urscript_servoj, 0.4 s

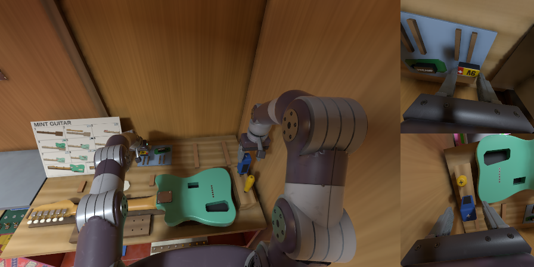R joints 9 15 12 104 0 48 -9, 431 -249 254, 1 0 -100, 0 100 0, 66. L joints 7 79 1 47 10 29 -17, 708 253 35, 42 -3 -91, 4 100 -1, 45. Torso joints 726. Base. Camera 25 -8 806, 71 -7 -70, -10 -99 0
servoj([0.1640, 0.2582, 0.2069, 1.8183, 0.0024, 0.8421, -0.1630]) # right
rq_move(76) # right
servoj([0.1273, 1.3820, 0.0091, 0.8216, 0.1695, 0.5035, -0.2971]) # left
rq_move(132) # left
set_torso([0.726])
set_base([0.000, 0.000, 0.0000])

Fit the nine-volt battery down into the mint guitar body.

servoj([0.1646, 0.2570, 0.2074, 1.8199, 0.0027, 0.8410, -0.1638]) # right
servoj([0.1137, 1.2807, 0.0213, 0.9017, 0.1411, 0.5308, -0.2600]) # left
rq_move(158) # left
